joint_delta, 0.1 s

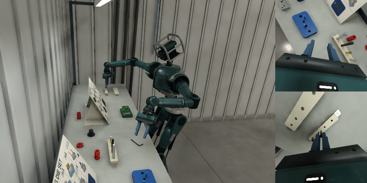R joints 105 75 -111 77 -85 83 -139, 446 -544 99, 1 0 -100, 66 75 0, 9. L joints 77 76 -70 81 -122 69 46, 541 613 179, 48 41 -77, 63 -78 -2, 44. Torso joints 425. Base. Camera 968 1523 817, -37 -86 -35, -92 38 6

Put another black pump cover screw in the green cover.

R514506519604487530500492 L500499500499500500500500 B500500500
